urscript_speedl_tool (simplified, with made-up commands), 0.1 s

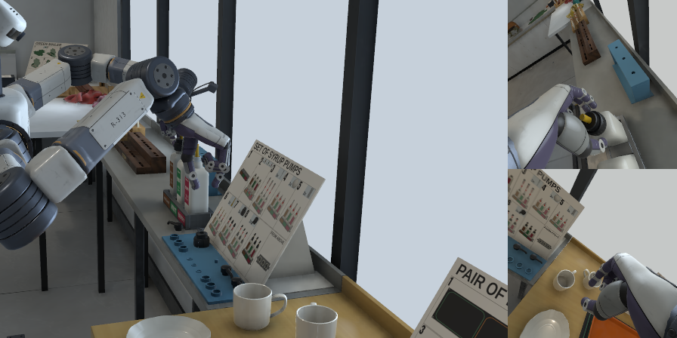R -77 346 1235, 0 100 1, 93 0 37, 11, tips 15 28 124, 15 65 125, 7 43 74, -10 40 66, -22 39 59. L -203 459 2053, 14 99 1, 48 -5 -88, 55, tips 15 -12 124, 24 -81 125, 6 -82 125, -10 -41 64, -22 -39 57. Base. Camera 659, 1 25 97, 100 -4 0

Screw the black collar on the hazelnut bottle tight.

right: speedl(in_tool([0.000, 0.000, 0.000, 0.00, 0.00, 0.00]), a=5)
right: rq_move(224)
right: set_thumb([0.000, 0.000, 0.000])
right: set_index([0.000, 0.000, 0.000])
right: set_middle([0.000, 0.000, 0.000])
right: set_ring([0.000, 0.000, 0.000])
right: set_little([0.000, 0.000, 0.000])
left: speedl(in_tool([0.000, 0.000, 0.000, 0.00, 0.00, 0.00]), a=5)
left: rq_move(110)
left: set_thumb([0.000, 0.000, 0.000])
left: set_index([0.000, 0.000, 0.000])
left: set_middle([0.000, 0.000, 0.000])
left: set_ring([0.000, 0.010, 0.002])
left: set_little([0.000, 0.000, 0.000])
set_base([0.000, 0.000, 0.00])
